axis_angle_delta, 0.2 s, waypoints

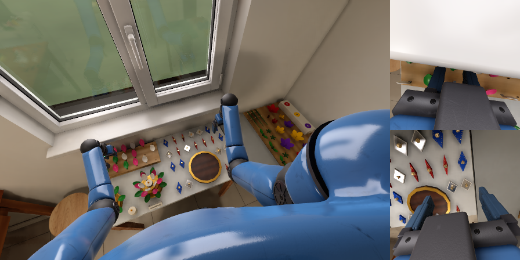R 524 -341 964, 0 0 -100, 0 -100 0, 94. L 611 320 876, 27 1 -96, 2 -100 0, 37. Base. Camera 98 -23 1705, 52 -18 -83, -33 -94 0

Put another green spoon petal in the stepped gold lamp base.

right position: 0.0 0.0 0.0
left position: -0.1 0.0 0.0; rotation: 0.36 -0.41 -0.84 0.2
base: 0.0 0.0 0.0
